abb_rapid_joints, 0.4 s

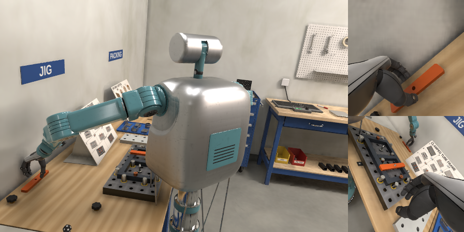R joints 56 68 -70 117 89 -50 -29, 381 -220 168, 0 0 -100, 34 94 0, 27, tips 15 26 124, 24 68 125, 6 68 125. L joints 49 66 -77 77 34 -47 87, 466 550 38, 0 0 -100, -68 -73 0, 44, tips 15 -17 124, 23 -77 125, 6 -76 125. Torso joints 429. Base. Camera -749 749 733, 74 -60 -30, -61 -79 10
T_ROB_R: MoveAbsJ [56.1,67.8,-69.9,117.0,89.1,-49.8,-29.5], vmax, fine, tool0;
T_ROB_R: g_MoveTo 27.3;
T_ROB_R: Set_thumb [14.9,25.6,124.1];
T_ROB_R: Set_index [23.8,67.6,124.8];
T_ROB_R: Set_middle [6.0,68.2,125.1];
T_ROB_L: MoveAbsJ [48.6,66.3,-77.2,77.1,34.2,-47.2,86.5], vmax, fine, tool0;
T_ROB_L: g_MoveTo 44.4;
T_ROB_L: Set_thumb [14.8,-17.2,124.3];
T_ROB_L: Set_index [23.4,-76.7,125.3];
T_ROB_L: Set_middle [6.5,-76.4,125.2];
Set_torso [429.2];
Set_base [0.0,0.0,0.0];

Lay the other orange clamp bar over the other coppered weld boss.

T_ROB_R: g_MoveTo 27.2;
T_ROB_R: Set_thumb [15.0,25.3,124.2];
T_ROB_R: Set_index [23.7,67.6,124.8];
T_ROB_R: Set_middle [6.0,67.7,125.1];
T_ROB_L: MoveAbsJ [48.2,65.8,-77.3,76.3,33.9,-46.7,86.8], vmax, fine, tool0;
T_ROB_L: g_MoveTo 42.9;
T_ROB_L: Set_thumb [14.8,-18.7,124.3];
T_ROB_L: Set_index [23.4,-75.2,125.2];
T_ROB_L: Set_middle [6.5,-74.9,125.2];
Set_base [0.1,-0.1,0.0];
